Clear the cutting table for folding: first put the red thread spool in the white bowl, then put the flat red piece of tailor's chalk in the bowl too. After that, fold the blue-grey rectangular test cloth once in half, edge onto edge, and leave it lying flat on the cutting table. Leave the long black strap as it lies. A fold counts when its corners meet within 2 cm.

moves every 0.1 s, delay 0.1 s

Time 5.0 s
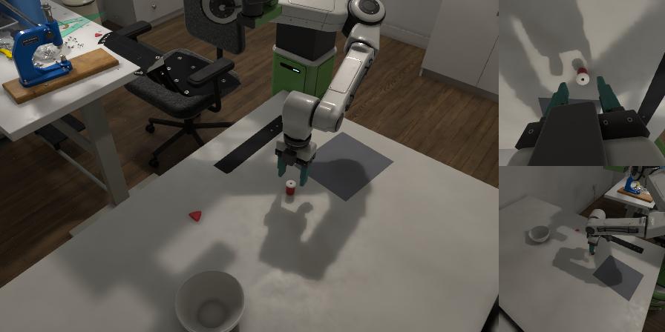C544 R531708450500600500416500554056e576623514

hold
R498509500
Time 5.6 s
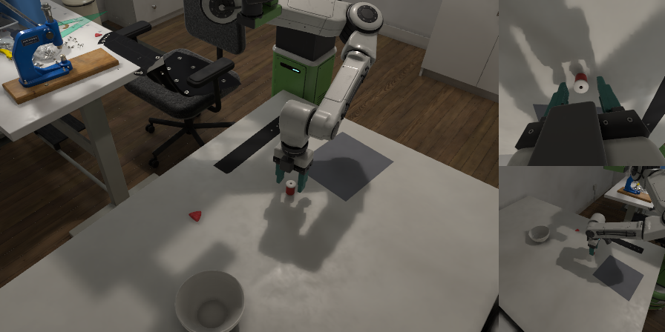C544 R530716450500600500416500554056e575628514

R500510500500500500460
R500504500
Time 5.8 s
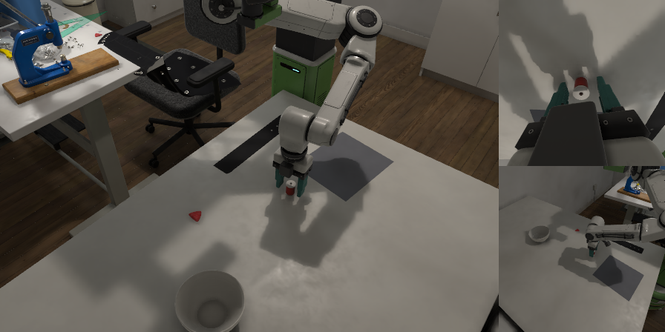C544 R530720450500600500416500554055e574630513

R500501500500500500460
R500500500500500500460
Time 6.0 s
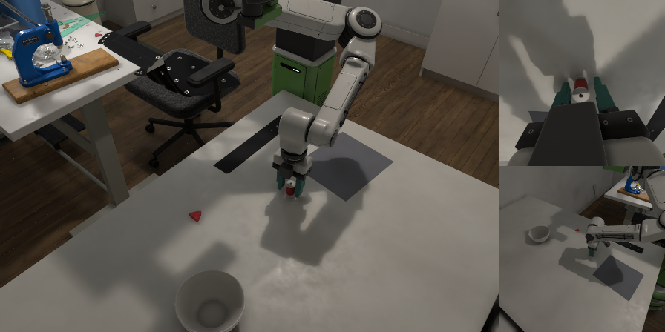C544 R530720450500600500416500554041e574630512

R500500500500500500463
hold
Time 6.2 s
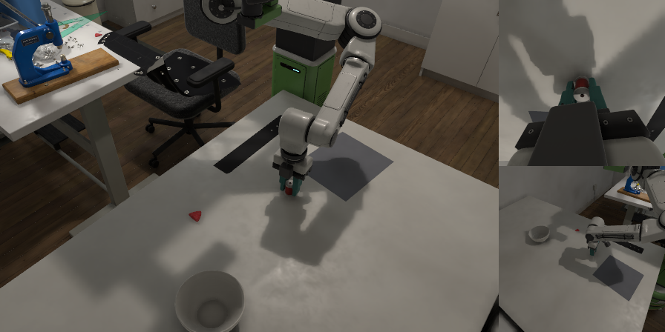C544 R530720450500600500416500554027e574630512

hold
R499490498
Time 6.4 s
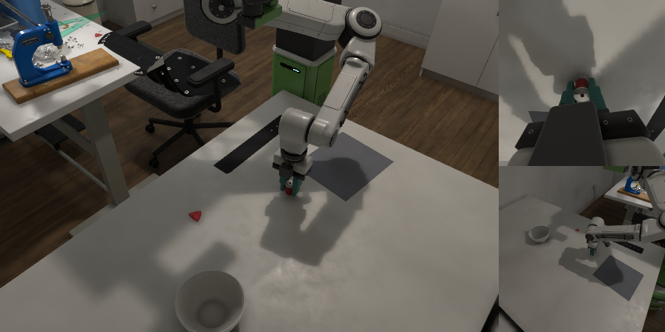C544 R530720450500600500416500554027e574630512

R497481494
R491477485500499500500
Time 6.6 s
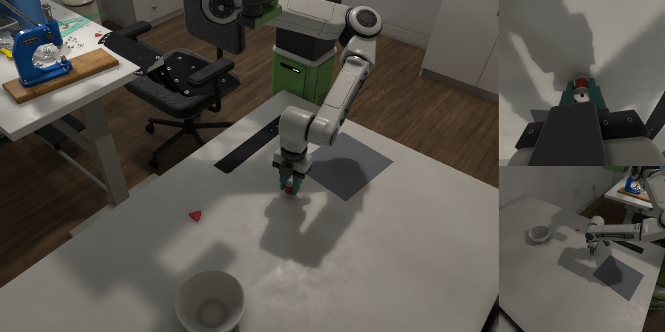C544 R530718449500600500416500554027e575630512

R485478475500498500500
R480479465500496500500
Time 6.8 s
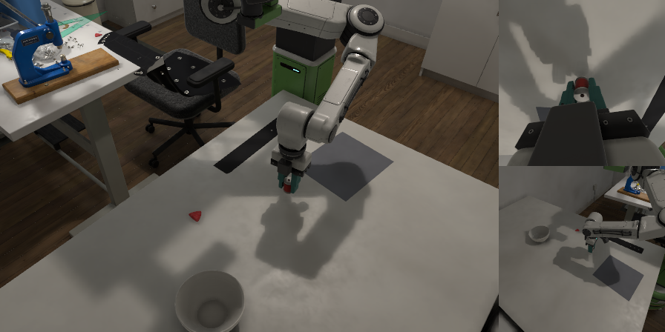C544 R527713445500600500415500553027e575628510

R478481460500495500500
R476483457500495500500e487498452
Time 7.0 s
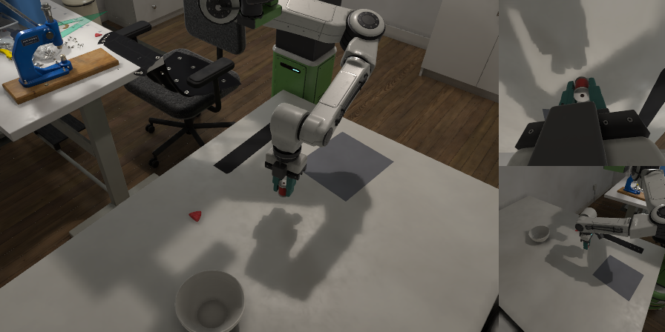C544 R523708437500600500414500550027e574627502

R475485455500494500500e484497451
R474487454500494500500e481498452
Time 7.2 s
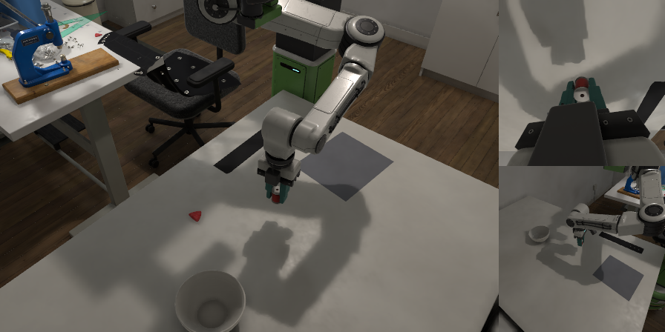C544 R518705428500600500412500547027e571627491

R474489455500494500500e478499454
R474490455499494500500
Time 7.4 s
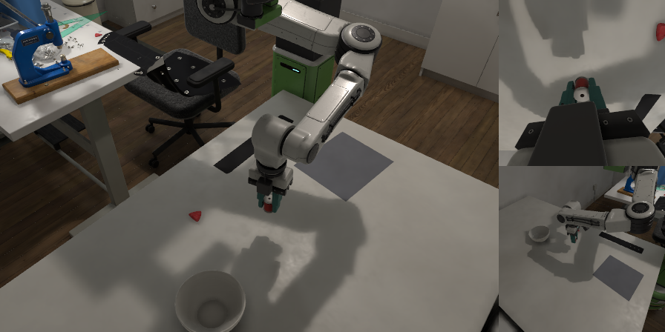C544 R512702418500600501410500543027e567626481

R474491454499494500500
R475493454500495500500
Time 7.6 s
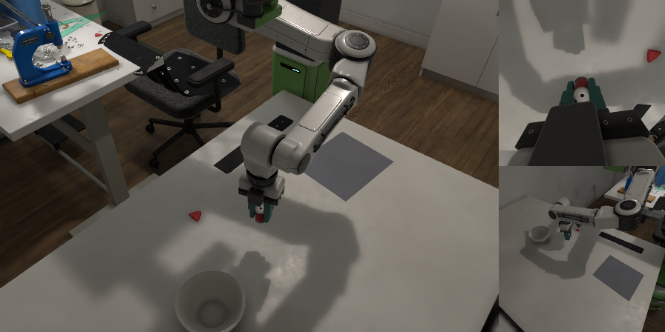C544 R507700408500600500408500539027e562626471

R474494455500495500500e469497461
R474494455499494500500
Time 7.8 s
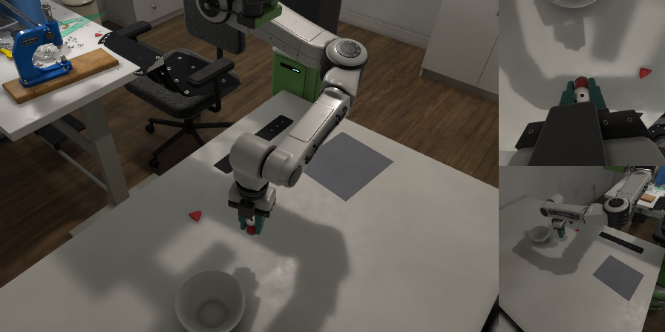C544 R501699398500600501406500535027e555627462

R474494454499494500500
R475497454499494500500
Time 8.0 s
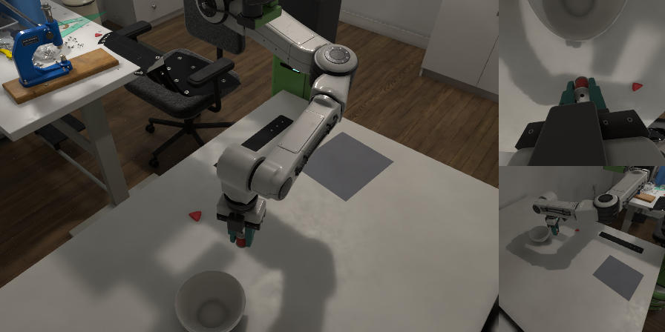C544 R495698388500600501405500531027e548626454

R475499455499494500500e458500469
R477501459499496500500e458498472
